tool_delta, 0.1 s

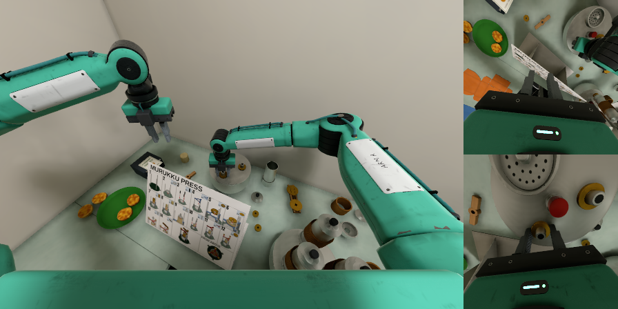R -40 604 434, 0 100 -2, 100 0 -2, 38. L -217 316 364, 0 100 0, 100 0 7, 27. Base. Head 0 47. Camera 721, 0 73 68, 100 0 0

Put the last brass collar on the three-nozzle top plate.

R500500502500500500515 L500500500 B500500500
